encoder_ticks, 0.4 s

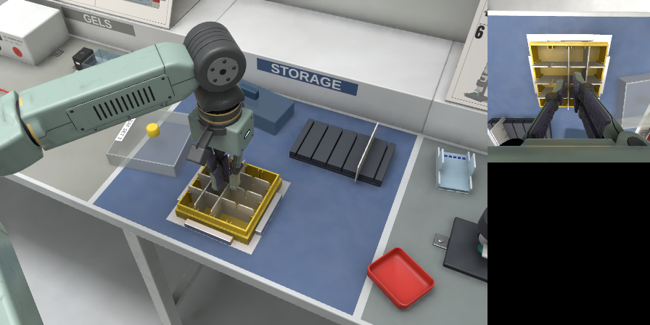R joints -52 98 80 109 79 96 137, 692 -26 67, 0 0 -100, 26 97 0, 14. Torso joints 593. Base. Camera 204 -180 676, 64 16 -75, 20 -98 -4
1458,3162,2964,3283,2951,3145,3607,14,593,0,0,2048

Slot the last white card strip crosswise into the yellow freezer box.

1533,3191,2951,3211,2929,3164,3597,14,593,0,0,2048
